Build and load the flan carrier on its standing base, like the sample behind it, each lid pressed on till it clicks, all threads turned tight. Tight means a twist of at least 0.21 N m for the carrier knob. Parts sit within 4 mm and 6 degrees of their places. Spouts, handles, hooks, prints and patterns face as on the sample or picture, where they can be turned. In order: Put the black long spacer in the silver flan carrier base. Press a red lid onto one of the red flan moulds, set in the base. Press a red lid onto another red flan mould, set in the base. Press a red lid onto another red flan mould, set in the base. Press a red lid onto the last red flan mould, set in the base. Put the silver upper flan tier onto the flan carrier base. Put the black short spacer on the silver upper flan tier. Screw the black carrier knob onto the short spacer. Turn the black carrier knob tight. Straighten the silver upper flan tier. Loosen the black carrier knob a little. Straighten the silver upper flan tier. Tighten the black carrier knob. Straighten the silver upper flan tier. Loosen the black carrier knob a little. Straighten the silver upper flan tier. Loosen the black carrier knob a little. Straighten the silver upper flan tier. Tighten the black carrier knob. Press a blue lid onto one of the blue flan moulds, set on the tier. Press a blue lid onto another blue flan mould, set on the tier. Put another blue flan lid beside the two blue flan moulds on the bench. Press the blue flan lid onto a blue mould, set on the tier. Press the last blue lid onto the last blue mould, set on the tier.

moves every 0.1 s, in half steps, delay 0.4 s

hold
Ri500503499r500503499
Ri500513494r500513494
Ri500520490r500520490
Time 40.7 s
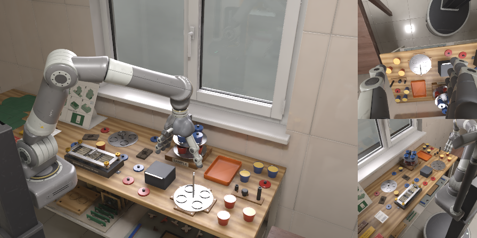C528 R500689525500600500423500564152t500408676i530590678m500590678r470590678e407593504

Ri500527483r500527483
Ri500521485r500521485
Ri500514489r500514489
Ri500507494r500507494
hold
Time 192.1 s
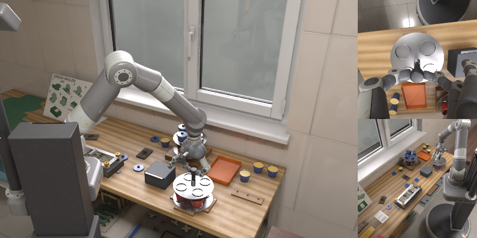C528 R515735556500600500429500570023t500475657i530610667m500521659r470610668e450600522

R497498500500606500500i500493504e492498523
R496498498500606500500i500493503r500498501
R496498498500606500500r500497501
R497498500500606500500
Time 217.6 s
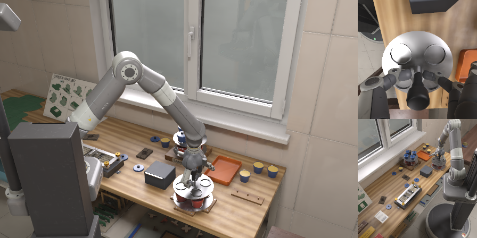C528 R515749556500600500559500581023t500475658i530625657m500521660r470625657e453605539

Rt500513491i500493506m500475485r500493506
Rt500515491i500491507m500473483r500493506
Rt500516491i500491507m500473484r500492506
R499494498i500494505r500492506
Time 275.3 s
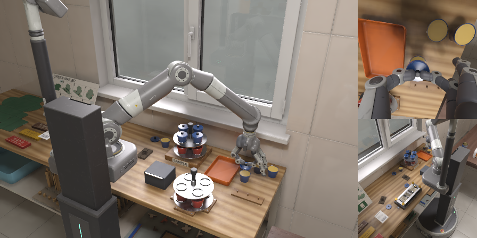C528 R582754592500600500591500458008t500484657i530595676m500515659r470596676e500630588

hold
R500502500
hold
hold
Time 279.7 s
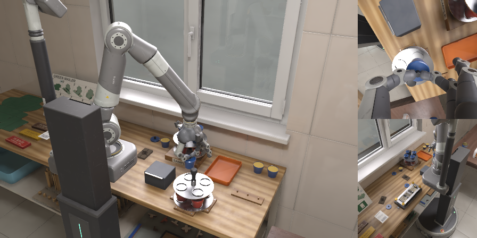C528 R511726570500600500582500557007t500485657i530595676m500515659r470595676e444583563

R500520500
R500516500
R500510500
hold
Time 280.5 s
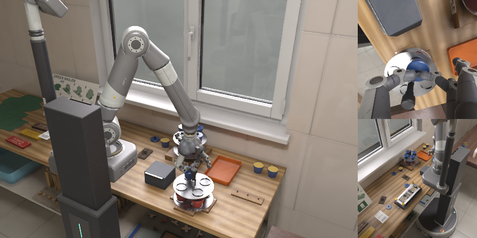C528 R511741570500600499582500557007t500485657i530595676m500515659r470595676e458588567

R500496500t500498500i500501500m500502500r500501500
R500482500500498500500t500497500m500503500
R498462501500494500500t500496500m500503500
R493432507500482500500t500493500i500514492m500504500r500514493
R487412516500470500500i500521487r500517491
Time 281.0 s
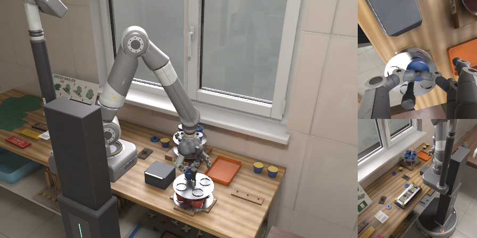C528 R511741570500600499582500557010t500484657i530595676m500517660r470595676e458588567

R471412535500464500500i500520487m500502500r500516490
R456426553500464503500t500498501i500516489r500515489
R444452571500464503500i500510492r500513490
R435480582500462503500i500506495
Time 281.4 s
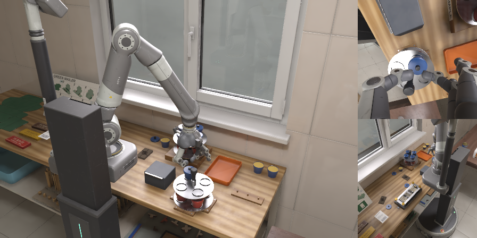C528 R510730571501600500576500565018t500479657i530603673m500520660r470603672e450585564

R429504584498462501500i500503497r500505496
R431516582500464500500
R430522581501464502500i500501499
R425524577501462502500
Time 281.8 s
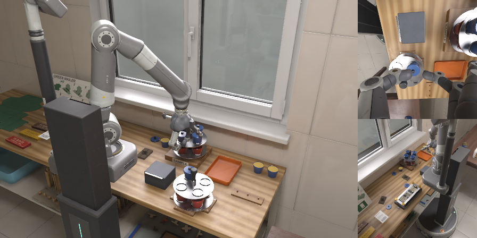C528 R500716583501600500555500584022t500476658i530622659m500522660r470621660e431581560

R422526574501462502500
R420526571501464502500
R417524570502464503500
R414524565504464502500
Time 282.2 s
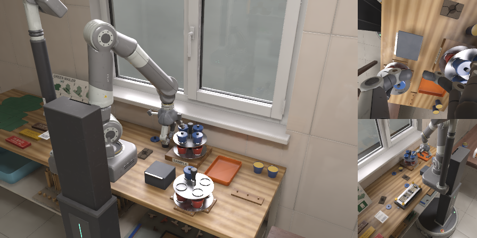C528 R485719601501600499529501596023t500476658i530624657m500522660r470625657e427581561

R410526560503464500500
R408526557501462502500
R408526554501462502500
R406528551501464502500
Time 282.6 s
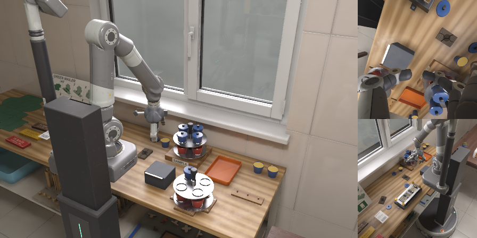C528 R467725617501600499501501600023t500476658i530624657m500522660r470625657e428581565

R406532546501464502500
R407540545502464503500
R413552543502462503500e528524578
R423564539501462502500
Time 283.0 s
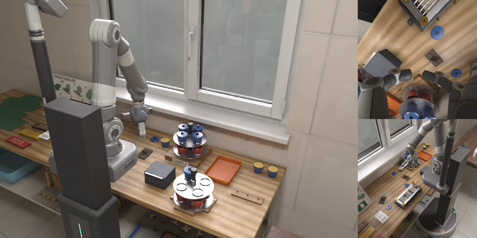C528 R448730629502600499473502596023t500476658i530624657m500522660r470625657e429582572

R440578530501466502500
R456584521501468502500
R476568512501474502500
R493544505503484500500
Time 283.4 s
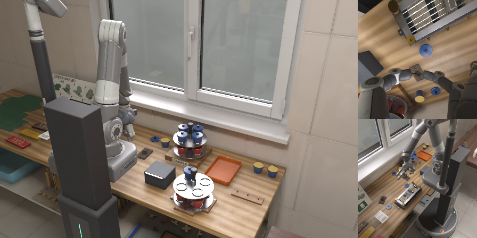C528 R428740639501600499447501585023t500476658i530624657m500522660r470625657e433586586

R500520500
R500506497501498502500
hold
hold
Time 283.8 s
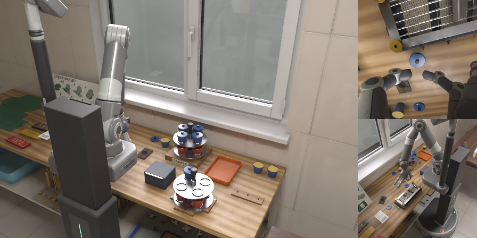C528 R420756643501600499430501572023t500476658i530624657m500522660r470625657e435595607

R500514500
R500532500
R502546499
R502552499
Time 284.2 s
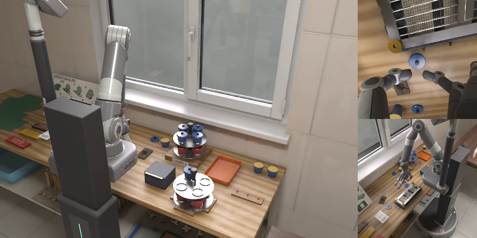C528 R420757643500600500429500570023t500476658i530624657m500522660r470625657e434596609

R502546499
R500534500
R500524500
R500516500
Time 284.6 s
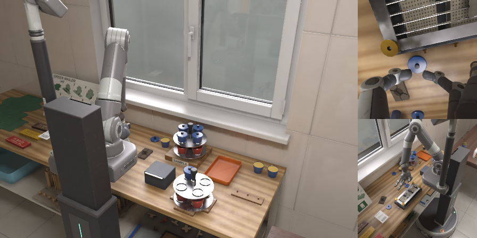C528 R421765643500600500429500571023t500476658i530624657m500522660r470625657e433600615

R500508500
R500502500
hold
hold
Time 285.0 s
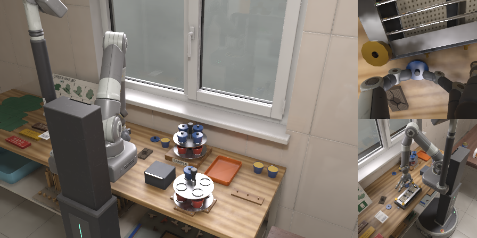C528 R421772643500600500429500571023t500476658i530624657m500522660r470625657e428606623

Rt500505500m500496500
hold
Rm500496500
Rt500503501m500496501
Rt500503501m500501501
Rt500503500
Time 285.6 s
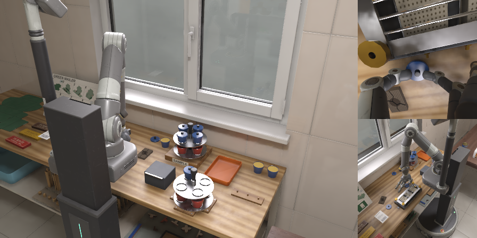C528 R421773643500600500429500571021t500476658i530624657m500521659r470625657e427607624

Rt500504500m500501500
Rt500504500
hold
Rt500503500
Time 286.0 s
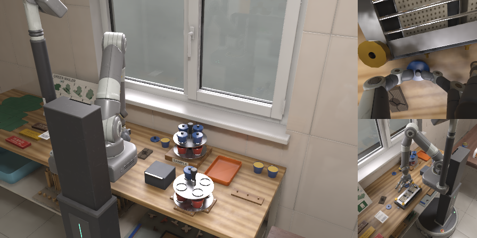C528 R421773643500600500429500571014t500481658i530624657m500518660r470625657e427607624

Rt500503500
Rt500500499i500499501m500496498r500499501
Rt500502497i500494505m500491496r500496504
Rt500504496i500493506m500488494r500491507
R501492502500498500500t500505497i500492506m500490495r500491507
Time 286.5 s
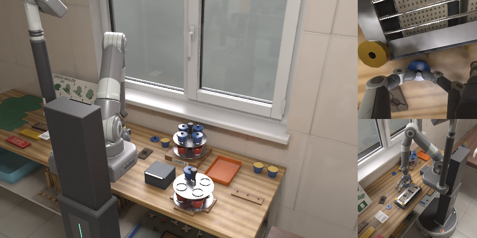C528 R421773643500600500429500571011t500486658i530624657m500520660r470625657e427607624

R504476502500496500500i500492506m500491496r500492506
R517462517500488500500i500492506r500492506
R536456541501478502500i500492505r500492505e560478463
R553458558501470502500t500506497i500492505r500492505e573488468
R562464569500466500500i500492505m500491496r500492505
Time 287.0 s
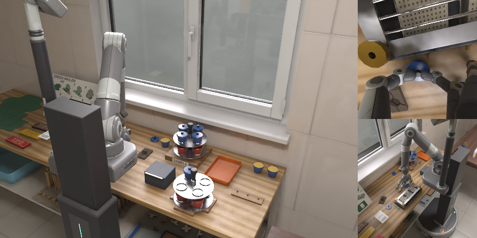C528 R421772643500600500429500570008t500485657i530618662m500517659r470617664e428607623

R572468569500464500500i500492505r500492505
R579470564500464500500i500492504r500493504
R587470554500464500500i500493504r500496502
R591472544500464500500
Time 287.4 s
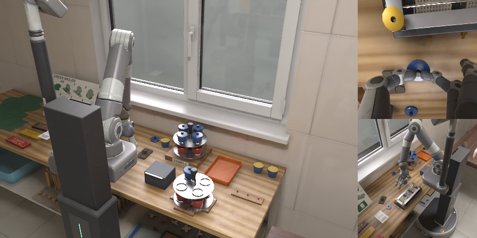C528 R428763651500600501419500558008t500485657i530608669m500517659r470607670e440602616

R596472536500464500500i500496502r500499500
R598472529502464499500
R596472523502466499500i500499500r500498501
R593472518500466500500r500497501
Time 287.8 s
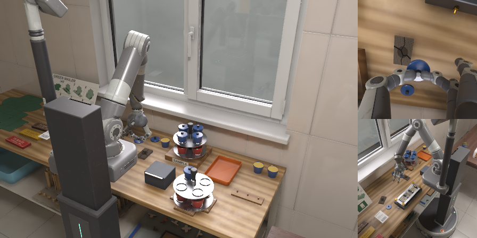C528 R445757664500600500406500534008t500486657i530598675m500517659r470599675e456605611

R581478514500472500500
R557486509500480500500
R529490504500488497500
R511496502500496497500
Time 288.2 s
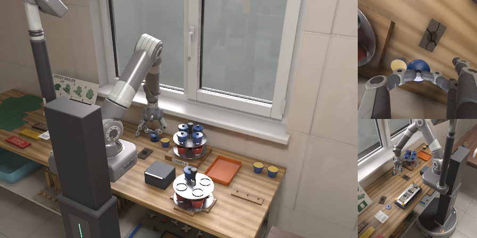C528 R466750671500600500400500508008t500486657i530595677m500517659r470598675e468607605

hold
hold
hold
R499518498
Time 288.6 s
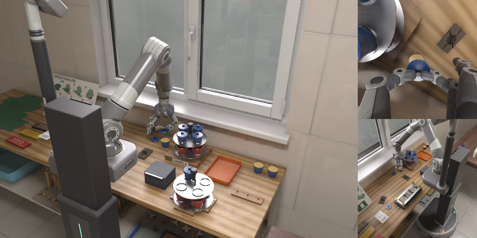C528 R479747673500600500400500491008t500486657i530595676m500517659r470595676e475609601

R500538500
R503554500
R503558500
R500548500500500500500
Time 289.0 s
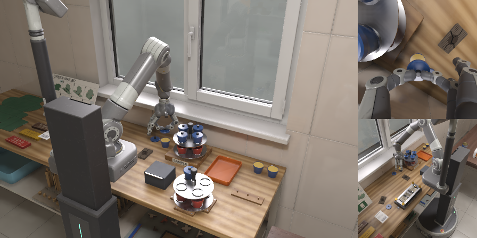C528 R480746673500600500400500491008t500486657i530595676m500517659r470595676e474609601

R500534500
R500522500
R499516498
R500508500
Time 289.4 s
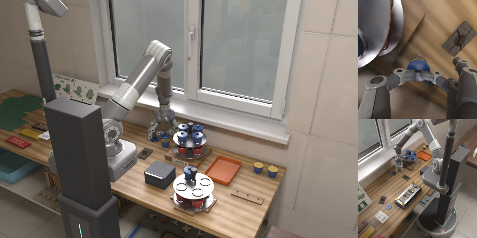C528 R480757673500600500400500491008t500486657i530595676m500517659r470595676e477615606

hold
hold
R500508500t500507497m500488495r500501500
R500514500t500512494i500502499m500481490r500502499
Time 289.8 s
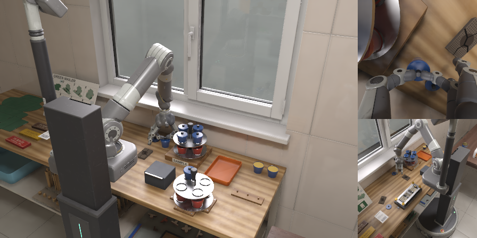C528 R480763673500600500400500491008t500486657i530595676m500517659r470595676e478618609

R502518499t500513493i500501500m500479488r500501500
R500524497r500499500
R500526500i500499500m500478488
R499532498i500498500
hold
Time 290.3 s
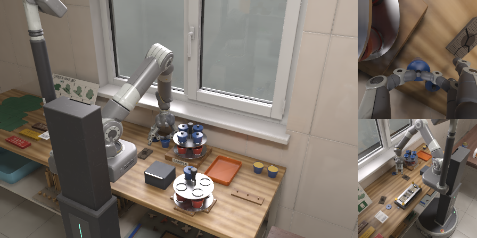C528 R480763673500600500400500491007t500486656i530596676m500517658r470596676e478619610

hold
R499514498
R499492498
R499454498
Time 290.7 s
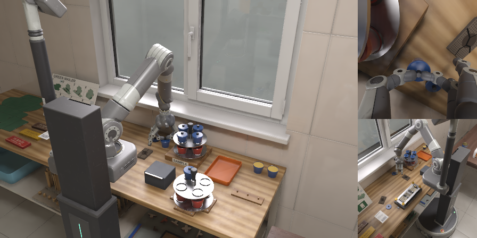C528 R480764673500600501400500491008t500487655i530595676m500518657r470595676e479619610

R500414500
R500394500
R500394500500502500500
R500396497498508501500
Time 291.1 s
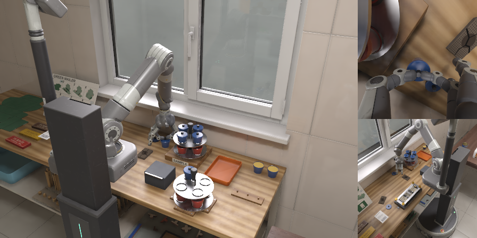C528 R480763673500600500400500491007t500486656i530595676m500517659r470595676e478618609

R503396491498514501500
R505398479500518500500
R506402467500520500500
R509412450498520501500
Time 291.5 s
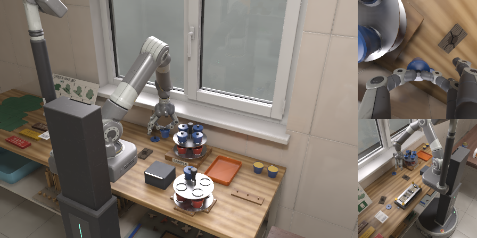C528 R480743673500600501400500492007t500486657i530595676m500517659r470595676e473607600

R512424433498520501500
R516442418498518501500
R516458408498518501500
R519476401498520501500
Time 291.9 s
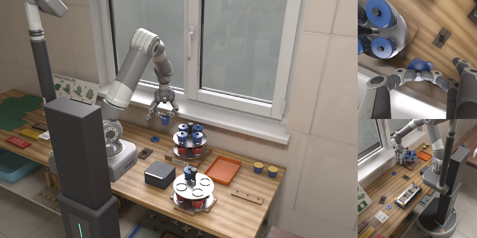C528 R481721668501600501400500504007t500486657i530595676m500517659r470595676e464596588

R519488399498520501500
R518498397498520501500
R518504397497518500500
R521506397497518500500
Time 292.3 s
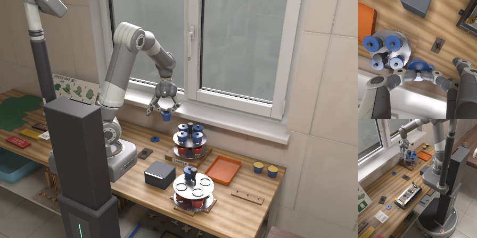C528 R484707652500600501402500518007t500486657i530595676m500517659r470595676e450586574

R519506399500518500500
R518506397500520500500
R518504397498520501500
R519504399497518500500
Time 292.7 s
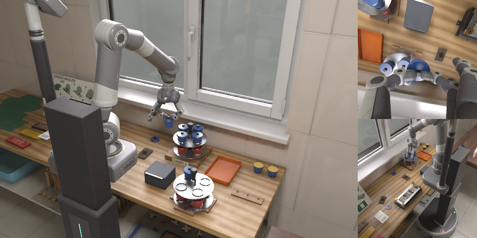C528 R488706629500600501406500533007t500486657i530595676m500517659r470595676e435582566

R519506399497518500500
R519506399497520500500
R519506399498520501500
R519510399498518501500
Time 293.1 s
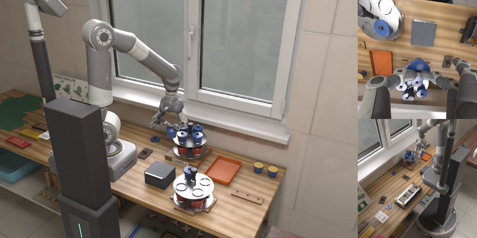C528 R492708606500600501411499546007t500486657i530595676m500517659r470595676e424581563

R519514399497518500500
R518518400497518500500
R517526403497520500500
R517540413497518500500
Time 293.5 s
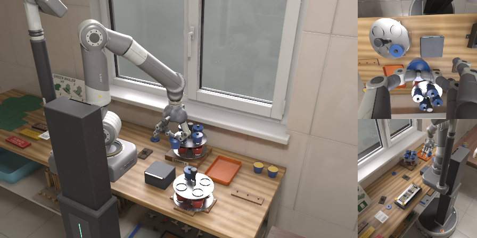C528 R496709584500600501419499559007t500486657i530595676m500517659r470595676e420581561

R516550428497516500500
R511544456497512500500
R505532482499508498500
R500518497
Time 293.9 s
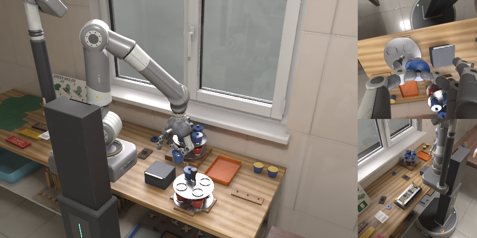C528 R499713562500600501428499570007t500486657i530595676m500517659r470595676e424581559

R500506500
hold
hold
R501518502498500501500
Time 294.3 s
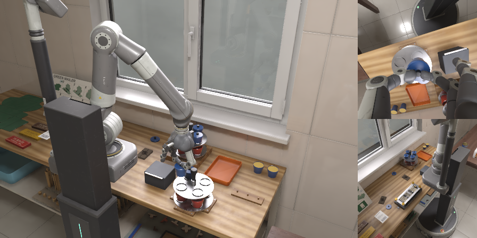C528 R502723551500600501435499576007t500486657i530595676m500517659r470595676e434581556

R504540502
R504558502e558514479
R503560500
R500548500
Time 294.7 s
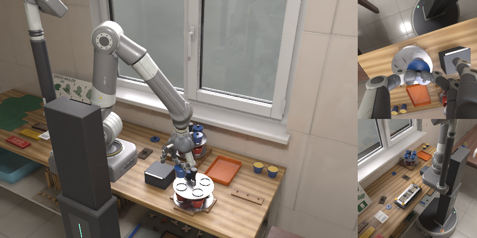C528 R502724551500600500435500576007t500486657i530595676m500517659r470595676e435581556

R498532501
R498520501
R498516501
R500510500
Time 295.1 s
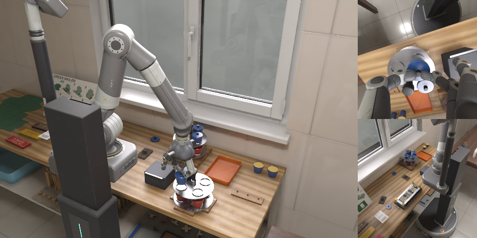C528 R502735551499600500436500576007t500486657i530595676m500517659r470595676e447584552

hold
hold
R500500500t500507496m500488494
Rt500501500m500499500
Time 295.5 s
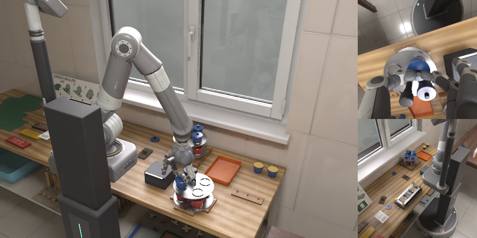C528 R502741552500600500435500576007t500486657i530595676m500517659r470595676e453586551

R500498500t500498500m500501500
R500496500t500497500m500502500
R500484500t500496500m500503500
R500464503t500492501i500509496m500505500r500509496
R500434507502500499500t500493500i500516492m500504500r500519490
R503416518503498498500i500517491m500501500r500520488
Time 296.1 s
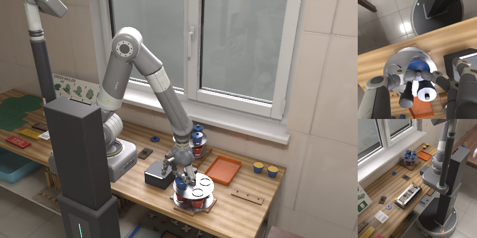C528 R502741552500600500435500576009t500485657i530595676m500518660r470595676e453586551

R504424541503498498500t500497500i500516489r500516489
R509448565503498498500i500514489r500512491
R511486585503498498500i500511491r500508493
R509518596503498498500r500505496
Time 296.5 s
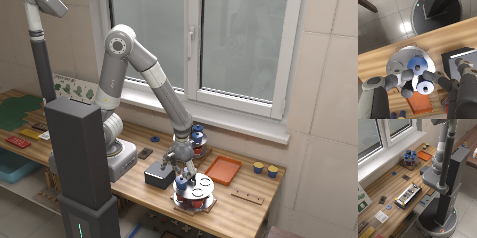C528 R502733552500600500435500576020t500479657i530603672m500522660r470604672e444583553

R501534599505498497500r500502498
R492536601505498497500i500502499r500504496
R478536598505498497500r500503497
R469536595504498495500r500503497
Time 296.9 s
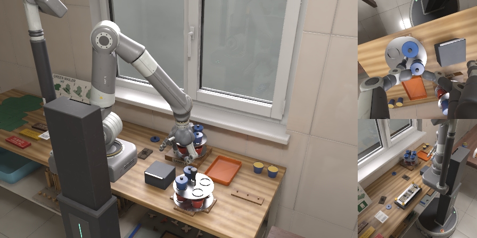C528 R504721565503600502434500575022t500476657i530621660m500522659r470623659e433581558

R459536592504498495500r500504496
R453534589507498495500
R448534583
R445534578505498497500
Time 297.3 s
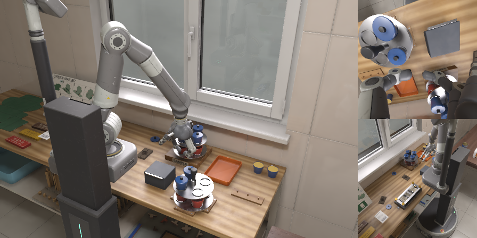C528 R502729587505600504433500575022t500476657i530625657m500522659r470622659e442583560

R441534576505498497500e522510538
R437534573505498497500e521512541
R441532576505498497500e520516550
R446530584505498497500e517518559
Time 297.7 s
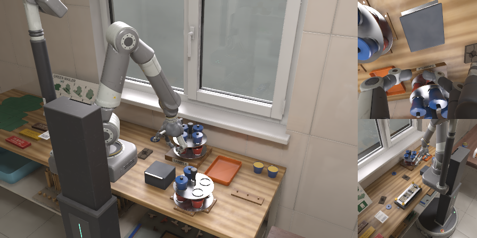C528 R493736606508599506433501574022t500476657i530625657m500522659r470622659e447585566

R454526588506498498500e513520564
R460522589506500498500e503522567
R467520589505500497500
R469520595505498497500
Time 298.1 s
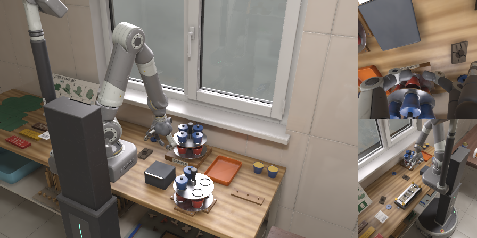C528 R480744623511599509431501573022t500476657i530625657m500522659r470622659e451587577

R472518600505498497500
R475518600505498497500
R475516600505498497500
R476516602505498497500
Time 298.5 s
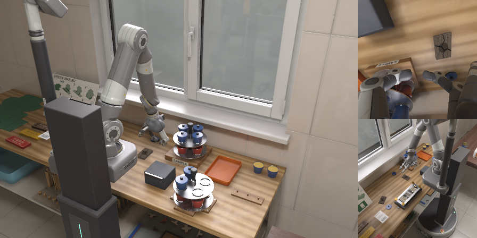C528 R471749643513598512431500572022t500476657i530625657m500522659r470622659e452592592

R478516598505498497500
R480514594505498497500
R484510575
R488508550
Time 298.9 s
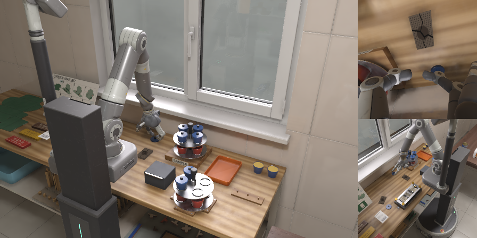C528 R465753665515598515430500571022t500476657i530625657m500522659r470622659e451599607

R496504525
R499500508502498499500
hold
hold
